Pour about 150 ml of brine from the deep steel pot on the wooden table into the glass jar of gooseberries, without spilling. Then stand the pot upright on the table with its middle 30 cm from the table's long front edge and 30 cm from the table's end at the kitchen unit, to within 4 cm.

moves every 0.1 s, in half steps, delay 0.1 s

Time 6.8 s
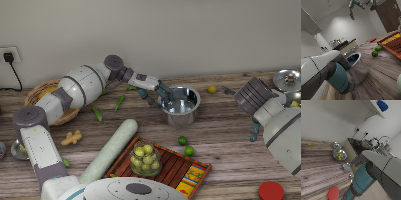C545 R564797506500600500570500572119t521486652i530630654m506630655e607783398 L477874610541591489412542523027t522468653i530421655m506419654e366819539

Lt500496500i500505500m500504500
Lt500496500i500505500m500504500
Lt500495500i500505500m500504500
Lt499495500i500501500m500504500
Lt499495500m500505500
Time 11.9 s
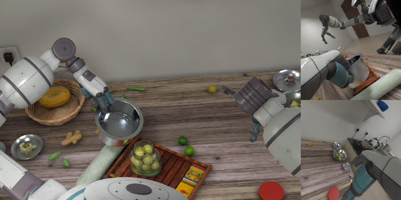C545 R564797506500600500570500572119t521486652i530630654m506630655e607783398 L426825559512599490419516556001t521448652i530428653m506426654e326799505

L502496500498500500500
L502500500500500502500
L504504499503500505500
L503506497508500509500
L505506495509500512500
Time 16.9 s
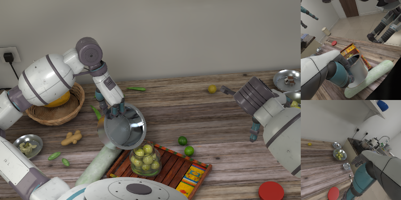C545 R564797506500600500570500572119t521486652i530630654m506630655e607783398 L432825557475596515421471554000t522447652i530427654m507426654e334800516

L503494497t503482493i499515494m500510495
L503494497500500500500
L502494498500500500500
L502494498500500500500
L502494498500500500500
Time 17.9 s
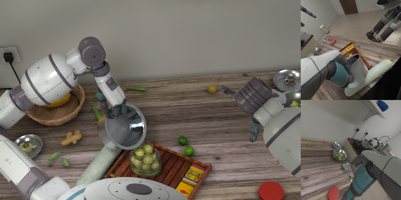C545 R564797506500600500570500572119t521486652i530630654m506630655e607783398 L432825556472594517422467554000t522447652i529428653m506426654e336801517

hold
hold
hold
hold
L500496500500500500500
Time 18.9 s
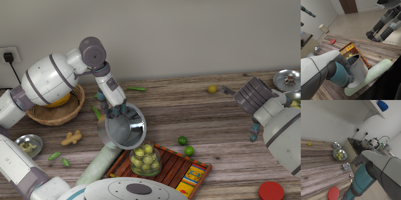C545 R564797506500600500570500572119t521486652i530630654m506630655e607783398 L432825556471594518423466553000t522447652i529428653m506427654e336801518

L502496498
hold
L501494496502500500500
L501494496
L501494496502500500500
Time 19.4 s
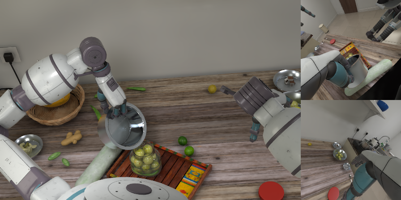C545 R564797506500600500570500572119t521486652i530630654m506630655e607783398 L433824556471594519423465553000t522447652i529428653m506427654e336801518

L501496496
L501496496500502500500
L502496498500502500500
L502496498500500500500t502483493m500509496
L502496498
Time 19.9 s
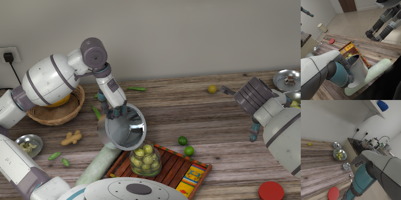C545 R564797506500600500570500572119t521486652i530630654m506630655e607783398 L433824555470593520423464553000t522447652i529428653m506427654e337801518

L502494498500500500500
L502494498502500500500
hold
L502496498500500500500
hold
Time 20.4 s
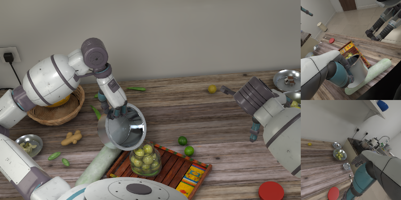C545 R564797506500600500570500572119t521486652i530630654m506630655e607783398 L433824555469593521424462552000t521447652i529428653m506426654e337801519

L504496499500500500500
L504494499500500500500
L502494498500500500500
L502494498500500500500
hold
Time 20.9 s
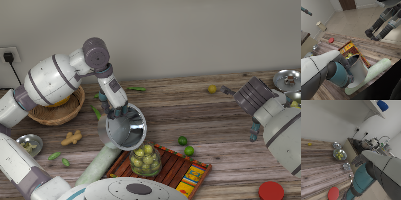C545 R564797506500600500570500572119t521486652i530630654m506630655e607783398 L433823555468592522424461552000t521447652i529428653m506426654e338801519

L502496498500500500500
L502496498
L502496498500500500500
L502496498500500500500
L502496498
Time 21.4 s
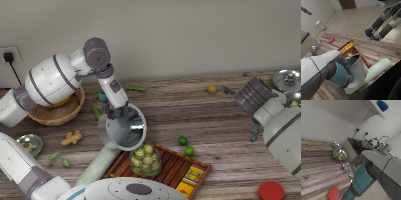C545 R564797506500600500570500572119t521486652i530630654m506630655e607783398 L433823554467591523425460552000t521447652i529428653m506426654e338801520

L502494500500500500500
L502494500
L503496497500500500500
hold
L502496498500500500500
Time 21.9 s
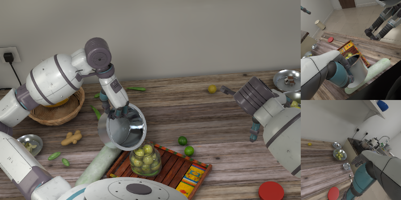C545 R564797506500600500570500572119t521486652i530630654m506630655e607783398 L434823554466591523425459552000t521447652i529428653m506426654e339801521

L502494500500500500500
hold
L502496498500500500500
hold
L500496498
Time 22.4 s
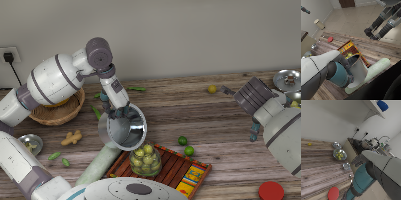C545 R564797506500600500570500572119t521486652i530630654m506630655e607783398 L434823554465591524426457552000t521447652i529428653m506426654e340802521

hold
hold
hold
hold
hold
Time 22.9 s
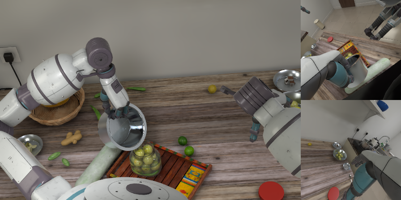C545 R564797506500600500570500572119t521486652i530630654m506630655e607783398 L434823554465591524426457552000t521447652i529428653m506426654e340802521

hold
hold
L502496498500500500500
L503496497502500500500
L503494497502500500500
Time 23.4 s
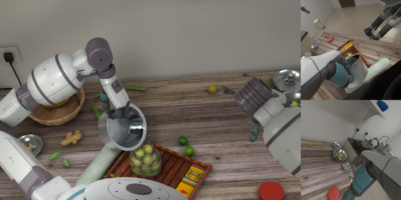C545 R564797506500600500570500572119t521486652i530630654m506630655e607783398 L434822554464590524426457551000t521447652i529428653m506426654e340802521

L503494495502500500500
L503494495
L503496497500500502500t502484494i501516494
L502496498
L503496497500502500500
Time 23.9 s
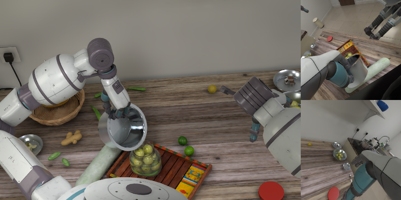C545 R564797506500600500570500572119t521486652i530630654m506630655e607783398 L435822554463589526426455550000t522448652i530428653m506426654e341802522

L503494497502502500500
hold
L502494498500500500500
hold
L502496498500498502500
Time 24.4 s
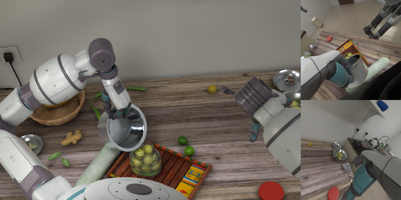C545 R564797506500600500570500572119t521486652i530630654m506630655e607783398 L435821553462589527427454551000t522448652i531429653m506426654e342802523

hold
L502496498500500500500
hold
L502496498500500500500
hold
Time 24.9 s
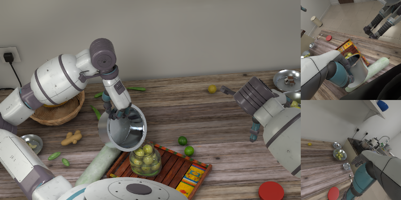C545 R564797506500600500570500572119t521486652i530630654m506630655e607783398 L435821553461588527427453550000t522448652i531429653m506426654e342802523

hold
L502496500500500500500
hold
L502496498500500500500
L502496498
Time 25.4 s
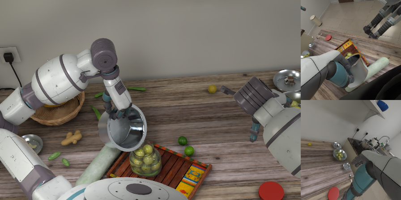C545 R564797506500600500570500572119t521486652i530630654m506630655e607783398 L436821553460588528428452550000t522448652i531429653m506426654e343802524

L500496500
L498500502497500497500
L493504504496500493500
L491506506494500489500
L487506507491500488500
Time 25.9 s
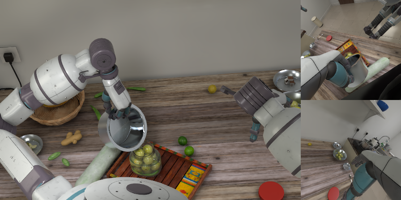C545 R564797506500600500570500572119t521486652i530630654m506630655e607783398 L435822554463589526427454550000t522448652i531429654m506426654e342802523

L487508507491500486500
L486510509490500484500
L488508509490500484500
L489506506491500486500
L491506504491500488500t503483494
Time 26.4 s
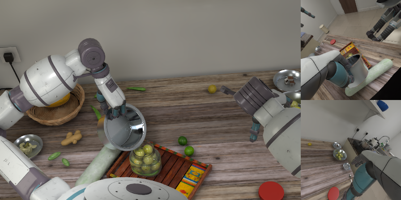C545 R564797506500600500570500572119t521486652i530630654m506630655e607783398 L432825556475595519422469554000t522448652i531429653m506426654e334800515

L493504504494500491500
L497502503494500493500
hold
hold
hold
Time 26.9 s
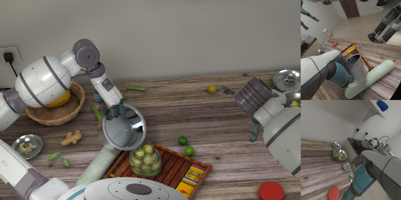C545 R564797506500600500570500572119t521486652i530630654m506630655e607783398 L431826556479597515420474555000t522448652i531429654m506426654e332799513

hold
hold
hold
hold
hold
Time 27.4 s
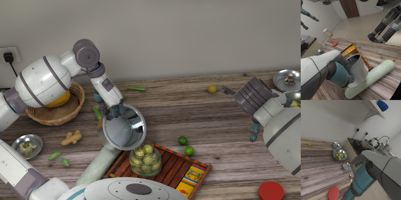C545 R564797506500600500570500572119t521486652i530630654m506630655e607783398 L431826556479597515420474555000t522448652i531429654m506426654e332799513

hold
hold
hold
hold
hold
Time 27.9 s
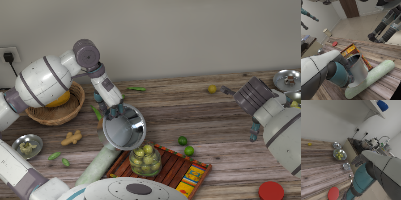C545 R564797506500600500570500572119t521486652i530630654m506630655e607783398 L431826556479597515420474555000t522448652i531429654m506426654e332799513

L498496500497500497500e500506502
L496496501495500495500
L495496503492500490500
L493498504489500486500
L491496508486500481500
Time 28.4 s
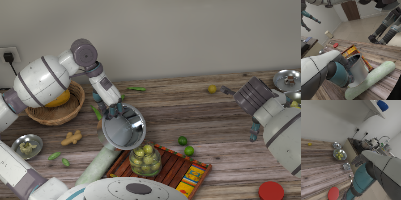C545 R564797506500600500570500572119t521486652i530630654m506630655e607783398 L430826557484598511419481556000t522448652i531429654m506427654e331800512

L491496508483500477500
L490496510482500473500
L488498511480500472500
L490498510478500472500
L494500509478498472500
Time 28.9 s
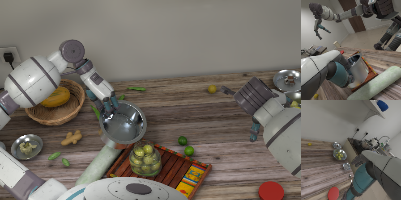C545 R564797506500600500570500572119t521486652i530630654m506630655e607783398 L429826558506600495418508557000t522448652i531429654m506427654e327799507

L500500510480498472500
L510502508480498472500
L539504502482496475500
L569510498486494481500
L594512492491492486500
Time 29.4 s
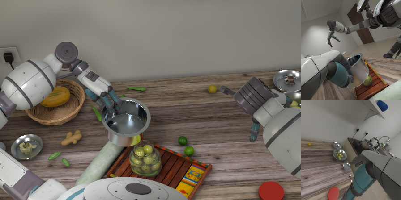C545 R563797506500600500570500572119t521486652i530630654m506630655e607783398 L437828559527594480421533551000t522448652i531429653m506426654e328800508

L606512490494490489500
L610510489494488491500
L610510489496488489500
L610510489496490489500
L610512487496490491500
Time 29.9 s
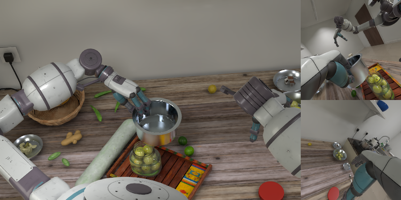C545 R564797506500600500570500572119t521486652i530630654m506630655e607783398 L465831556535591478419541542000t522448652i531429653m506426654e337803518

L610510489496490493500t504482493
L612510486498490492500
L612508486498490492500
L612508486499490494500e557510545
L612506488501490494500e567510545
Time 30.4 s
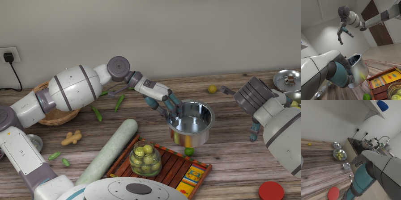C545 R564797506500600500570500572119t521486652i530630654m506630655e607783398 L493835554539590479417544535000t522449652i531429653m506427654e351807530

L616504488501490496500
L616506486501490496500
L612506488501490496500
L612504488501490496500
L612508486501490496500e586504537
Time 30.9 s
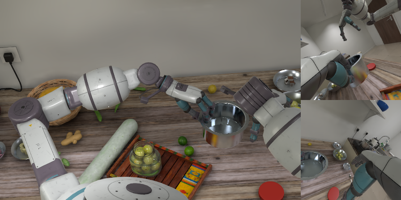C545 R564797506500600500570500572119t521486652i530630654m506630655e607783398 L522838551541590483415544528000t522449652i531429653m506427654e371811542

L610518487501492496500
L602534489501492496500
L584560490499492496500
L562582493e550528512
L536596496501496496500
